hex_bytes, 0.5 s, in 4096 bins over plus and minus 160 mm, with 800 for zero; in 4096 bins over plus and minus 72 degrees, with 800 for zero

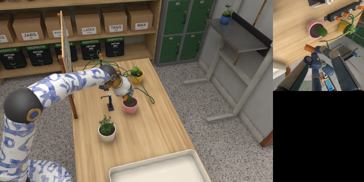R -5 743 717, 34 84 42, 45 -54 71, 20, tips 0 28 101, 10 -9 145, -9 -9 145. Base. Camera 953, 3 71 70, 100 -5 0

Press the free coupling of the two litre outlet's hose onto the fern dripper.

AD690379E53F7F484AE27800800800800800800800800800800800800
